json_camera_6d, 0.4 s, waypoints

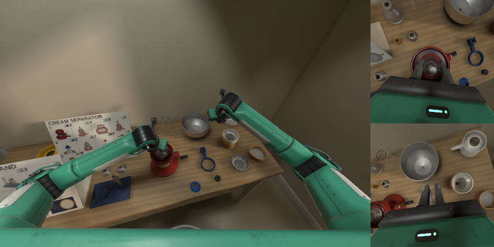R 159 -21 724, -8 27 96, 99 -11 11, 13. L -127 119 691, 13 33 94, 96 20 -20, 42. Base. Camera 762, 0 -70 -72
{"right": {"position": [0.159, -0.021, 0.724], "rotation": [-0.139, -0.957, 0.257, 0.987, -0.113, 0.111], "gripper": 0.013}, "left": {"position": [-0.127, 0.119, 0.691], "rotation": [0.253, -0.923, 0.289, 0.959, 0.199, -0.202], "gripper": 0.042}, "base": [0.000, 0.000, 0.000]}

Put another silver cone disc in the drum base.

{"right": {"position": [0.159, -0.021, 0.724], "rotation": [-0.138, -0.957, 0.257, 0.987, -0.113, 0.111], "gripper": 0.013}, "left": {"position": [-0.123, 0.072, 0.721], "rotation": [0.318, -0.907, 0.276, 0.935, 0.250, -0.253], "gripper": 0.042}, "base": [0.000, 0.000, 0.000]}
